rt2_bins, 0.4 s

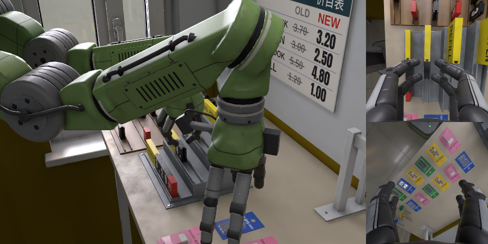R 337 -491 1051, 0 0 -100, 83 56 0, 126, tips 18 -74 147, 18 74 147, -18 74 147, -18 -74 147. L 483 -110 947, 6 29 -96, 97 -22 0, 28, tips 19 22 147, 18 -22 146, -18 -17 145, -18 18 145. Base. Camera 30 -833 1429, 48 75 -46, 84 -55 -2

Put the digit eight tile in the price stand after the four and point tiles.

0 128 128 128 128 128 128 0 128 128 128 128 128 128 128 128 128 128 128 128 130 148 139 123 126 151 199 128 128 128 128 128 128 128 127 128 128 128 128 128 128 128
